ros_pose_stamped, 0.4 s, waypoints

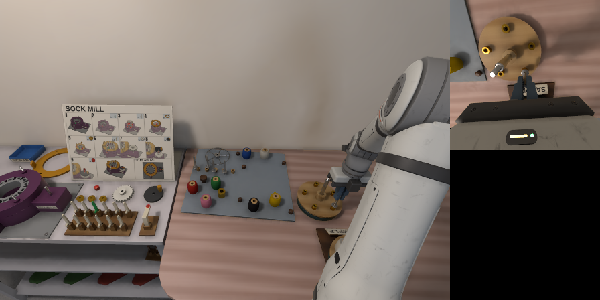R 488 -229 105, -1 0 -100, 0 -100 0, 6. Base. Camera 7 153 721, 76 2 -65, 3 -100 0
pose: {position: {x: 0.4885, y: -0.2285, z: 0.1047}, orientation: {x: 1.000, y: 0.000, z: -0.004, w: 0.002}}
gripper: {position: 0.0061}
base: {forward: 0.0000, left: 0.0000, turn_left: 0.000}

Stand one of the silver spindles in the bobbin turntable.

pose: {position: {x: 0.4885, y: -0.2286, z: 0.0973}, orientation: {x: 1.000, y: 0.000, z: -0.003, w: 0.001}}
gripper: {position: 0.0002}
